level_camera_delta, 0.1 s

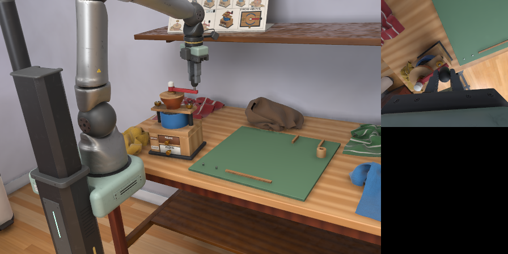R -14 349 1272, -6 100 2, 57 5 -82, 26. Base. Camera 649, -3 39 92, 100 8 0

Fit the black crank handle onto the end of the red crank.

R499506501500500500475 B500500500
